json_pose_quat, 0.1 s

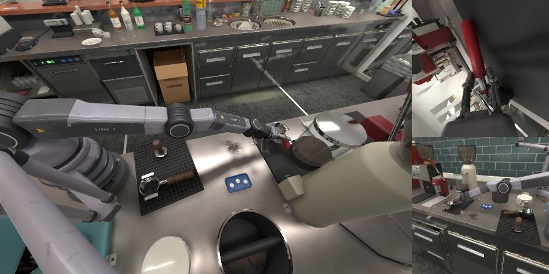R 519 -587 54, 48 -73 -49, -17 47 -87, 24. Camera 43 -463 557, 51 30 -81, 50 -86 0
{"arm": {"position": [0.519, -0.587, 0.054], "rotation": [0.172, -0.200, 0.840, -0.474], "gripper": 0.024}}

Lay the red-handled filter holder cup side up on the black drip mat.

{"arm": {"position": [0.519, -0.587, 0.055], "rotation": [0.171, -0.198, 0.840, -0.475], "gripper": 0.000}}
